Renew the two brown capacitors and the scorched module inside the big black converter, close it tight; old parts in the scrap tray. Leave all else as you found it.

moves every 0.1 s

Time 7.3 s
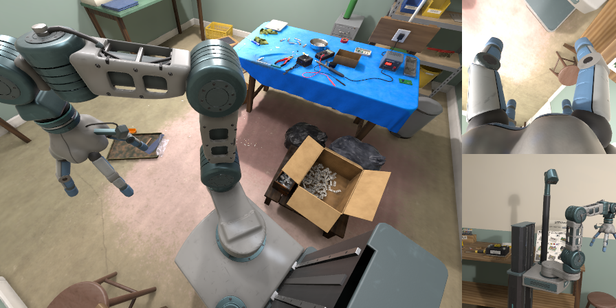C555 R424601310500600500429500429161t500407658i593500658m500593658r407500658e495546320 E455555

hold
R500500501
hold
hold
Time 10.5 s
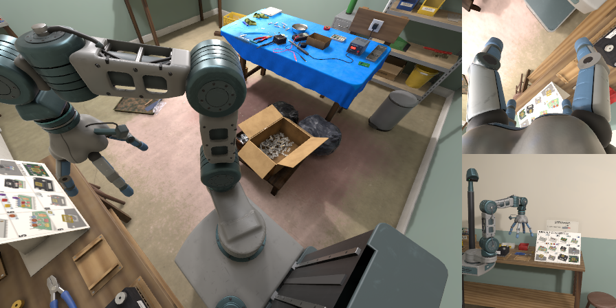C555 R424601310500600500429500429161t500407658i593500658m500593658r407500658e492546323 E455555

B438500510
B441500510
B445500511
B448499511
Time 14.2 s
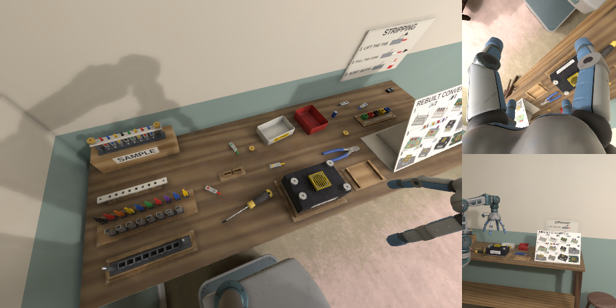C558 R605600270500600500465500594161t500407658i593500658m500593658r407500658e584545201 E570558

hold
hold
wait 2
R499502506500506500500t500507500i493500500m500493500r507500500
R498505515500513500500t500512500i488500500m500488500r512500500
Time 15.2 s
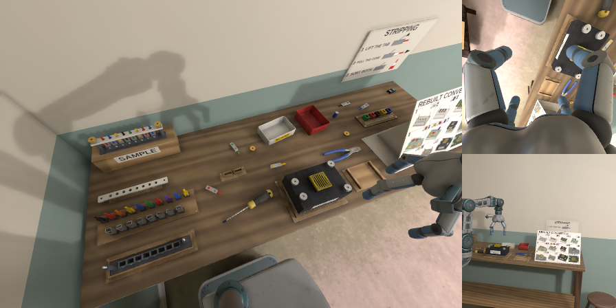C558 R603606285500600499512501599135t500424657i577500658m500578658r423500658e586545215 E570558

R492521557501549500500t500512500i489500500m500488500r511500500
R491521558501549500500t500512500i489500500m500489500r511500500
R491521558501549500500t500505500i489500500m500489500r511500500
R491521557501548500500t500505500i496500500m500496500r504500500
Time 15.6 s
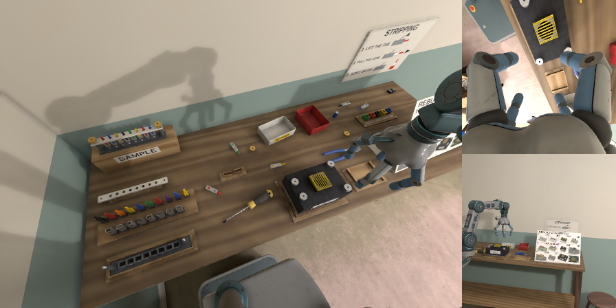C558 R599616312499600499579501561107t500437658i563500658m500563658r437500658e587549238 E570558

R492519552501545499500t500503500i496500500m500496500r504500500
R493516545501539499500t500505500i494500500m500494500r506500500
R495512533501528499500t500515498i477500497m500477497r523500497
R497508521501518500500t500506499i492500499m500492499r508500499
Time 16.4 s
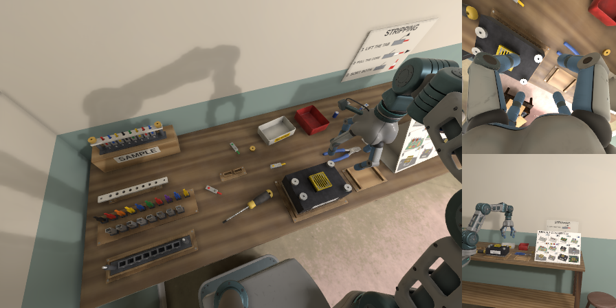C558 R596622330500600500599500510098t500441657i558500658m500558658r442500658e585555259 E570558

hold
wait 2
R498501498500502500500t500512500i488500500m500488500r512500500
R495502495500505500500
R490505491500510500500t500512500i488500500m500488500r512500500
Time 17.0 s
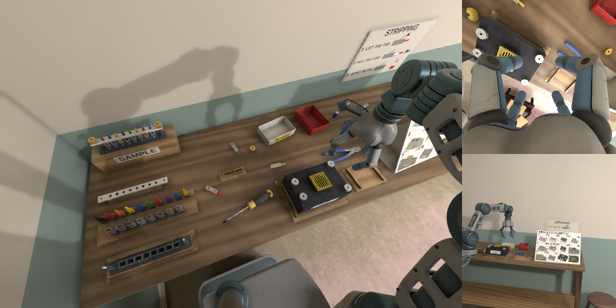C558 R596623330500600500600500509089t500446658i554500658m500554658r446500658e584554258 E570558

R486507488500513500500t500512500i488500500m500488500r512500500
R482508485500516500500t500512500i488500500m500488500r512500500
R480509483500518500500t500512500i487500500m500487500r513500500
R480509483500519500500t500512500i487500500m500487500r513500500
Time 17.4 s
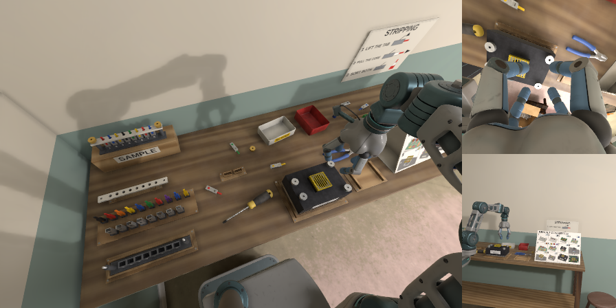C558 R588626323500600501599500485056t500463658i538500658m500538658r462500658e582551252 E570558

R480510483500518500500t500504499i494500498m500494498r506500498
R480510483500518500500t500514494i479500491m500479491r521500491
R480509482499518501500t500504499i494500498m500494498r506500498
R480509483500518501500t500514495i479500492m500479492r521500492
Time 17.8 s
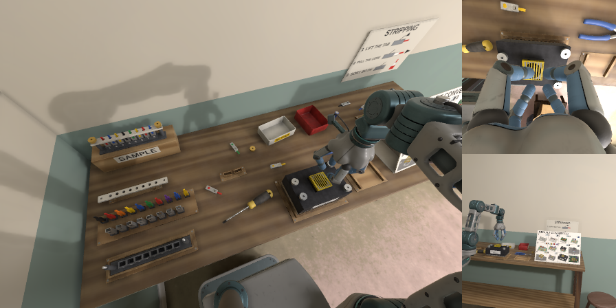C558 R580631316500600500591500459027t500476654i522500653m500522653r479500653e580549246 E570558

R480510483500518500500t500497503i506500504m500506504r494500504
R479510483500519500500t500505499i493500498m500493498r507500498
R479509483500519501500t500493504i511500506m500511506r489500506
R480509483500518501500
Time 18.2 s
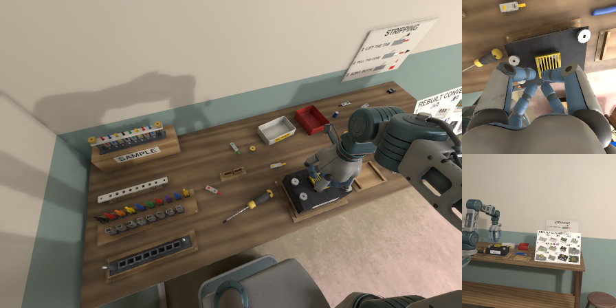C558 R571635309500600501577500436022t500478655i519500654m500519654r481500654e578547241 E570558

R480509483499518500500
R481509484499517500500i504500501m500504501
R483508486500515500500m500502500r498500500
R488506489500511500500
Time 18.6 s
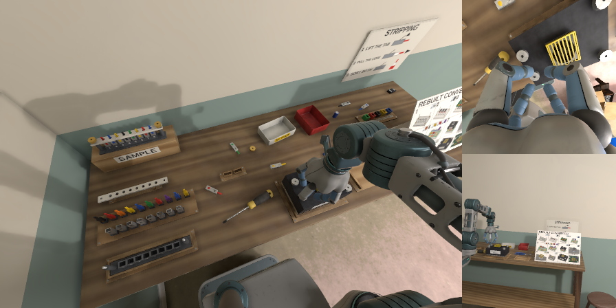C558 R564638303501600500559500420035t500473658i527500657m500527657r473500658e577546237 E570558

R493504493500507500500
R496502497500503501500
R499500499500501501500
hold
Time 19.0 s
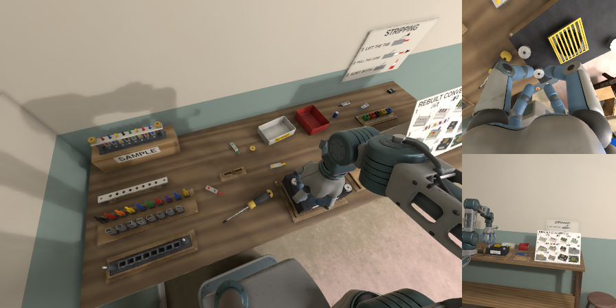C558 R561640301500600500554500416036t500473658i527500657m500527657r473500657e576546236 E570558

hold
hold
R500503500
R500507500
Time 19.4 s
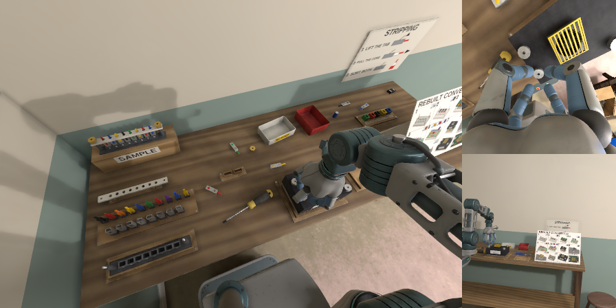C558 R562640301500600500554500416036t500473658i527500657m500527657r473500657e576546236 E570558

R500511500
R500513500
R500513500
R500511500
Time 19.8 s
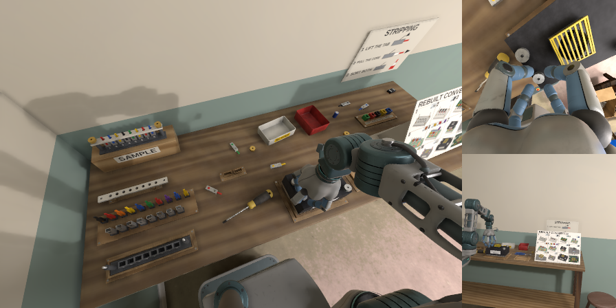C558 R562645301500600500554500416036t500473658i527500657m500528657r473500657e576546239 E570558

R500508499
R500505500
R500502500
hold
Rt500499500
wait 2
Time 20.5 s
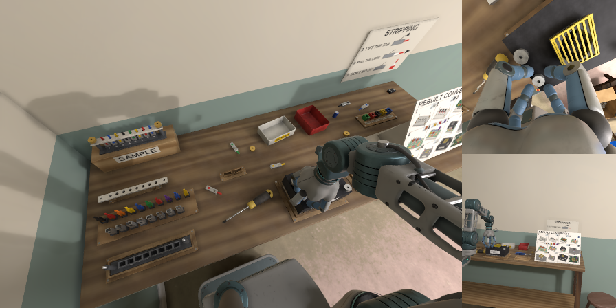C558 R562647301500600500554500416036t500473657i527500657m500527657r473500657e576547240 E570558

R500500500500502500500t500505500i495500500m500495500r505500500
R500500500500504500500
Rt500505500r505500500
Rt500505500i495500500m500495500r505500500
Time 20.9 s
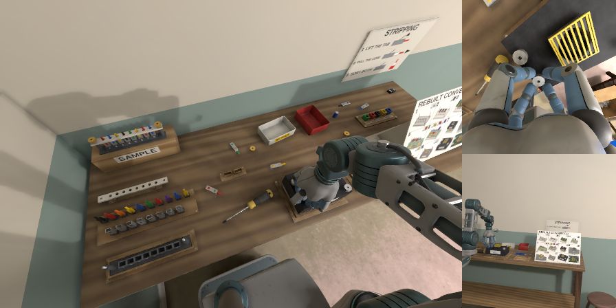C558 R562647301500600500551500414026t500478657i523500657m500523657r477500657e576547240 E570558

Rt500505500i495500500m500495500r505500500
R500501500500496500500t500505500m500495500r505500500
R500501500500476500500t500499500i498500500m500499500r500500499
R500501499500453500500t500509495i487500493m500487493r514500493
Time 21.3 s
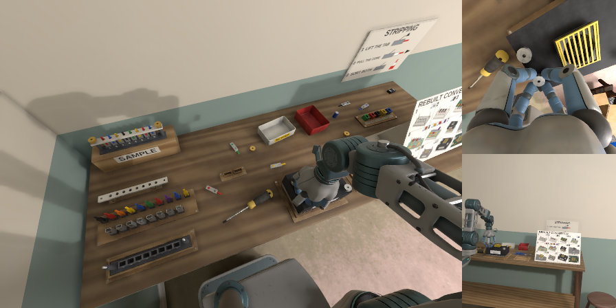C558 R561647301500600500569500427022t500480658i520500658m500520658r479500658e576547240 E570558

R500501499500441500500t500518490i474500484m500474484r527500484
R500501500500438500500t500525485i465500476m500465476r536500476
R501500500500438499500r534500477
R501500500500438500500t500523486
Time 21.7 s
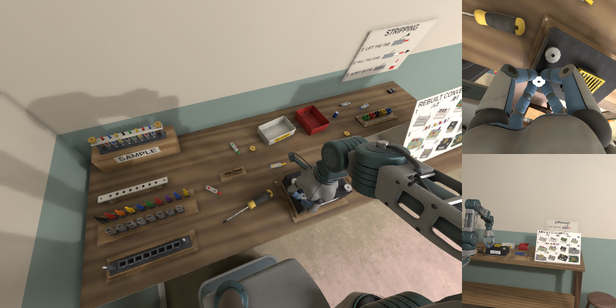C558 R561647301500600500600500507018t500482657i518500657m500518657r481500657e576547240 E570558

R501500500500439500500
R501500500500439500500
R501500500500439500500
R501500500500439500500
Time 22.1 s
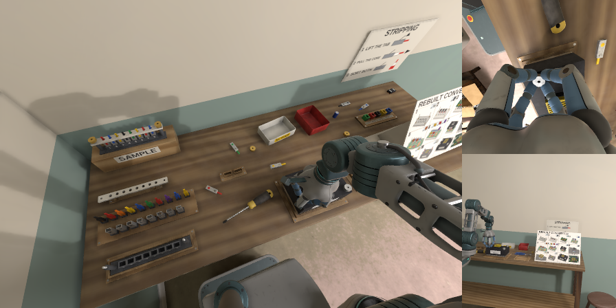C558 R561647301500600500558500581018t500482656i518500657m500518657r482500657e576547240 E570558

R501500500500438500500
R501500500500438500500
R501500500500439500500
R501500500500439500500
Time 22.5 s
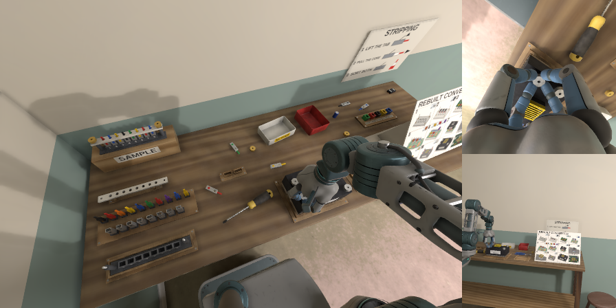C558 R561647301499600500474500597018t500482656i518500657m500518657r482500657e577547240 E570558

R501500500500439500500
R501500500500438500500
R501500500500438499500
R501500500500439499500
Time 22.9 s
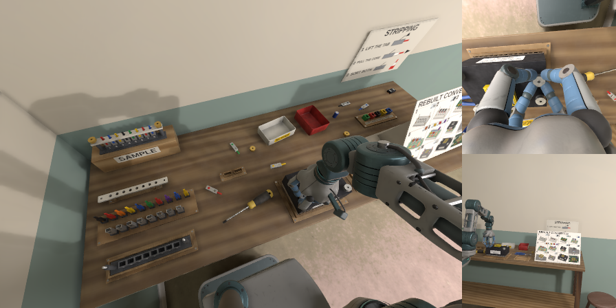C558 R561647301500600500409500541018t500482656i518500657m500518657r482500657e577548240 E570558

R501500500500439500500
R501500500500439500500
R501500500500438500500
R500500500500438500500
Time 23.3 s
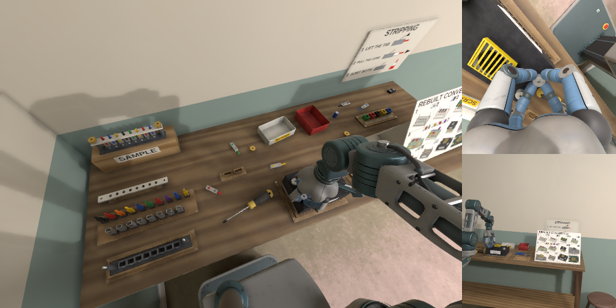C558 R562647301500600499410500455018t500482656i518500657m500518657r481500657e577548240 E570558

R500500500500439500500
R500500500501439500500
R500500500501438500500
R501500500500442500500
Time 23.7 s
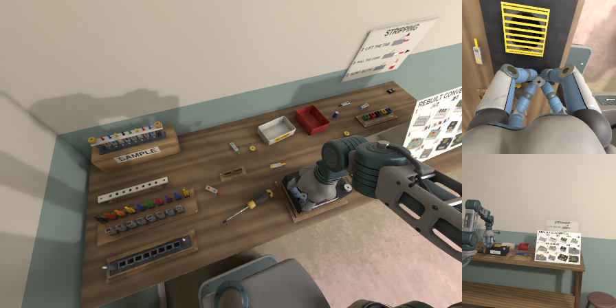C558 R561647301500600500477500403018t500482656i518500657m500518657r481500657e577548239 E570558

R500500500500463500500
R500500500500485500500t500522488
hold
hold
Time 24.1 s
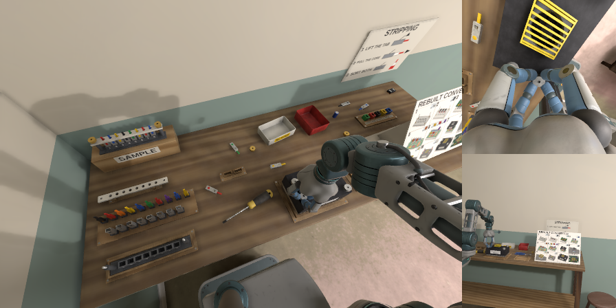C558 R561647301500600500500500400018t500482656i518500657m500518657r481500657e577548240 E570558

R500500500500499500500t500517491i474500484m500474484r526500484
R500500500500501500500t500506497i490500495m500491495r509500495
R500500500500522500500t500499500i501500500m500501500r499500500e502503497
R500500500500547500500t500497500i503500500m500503500r497500500
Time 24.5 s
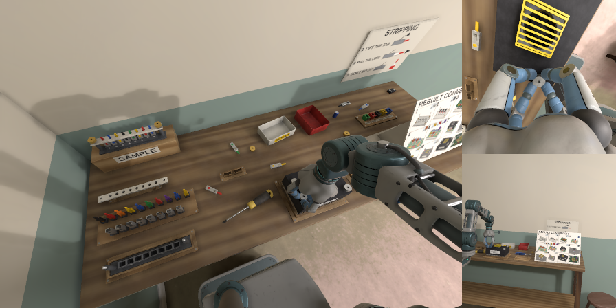C558 R561647301500600500480500402021t500480657i520500657m500520657r480500657e577548239 E570558

R500500500501560500500t500495500i505500500m500504500r495500500
R500500500500562500500t500493500i508500500m500507500r493500500
R500500500500562500500m500507500
R500500499500563500500i504500500m500505500
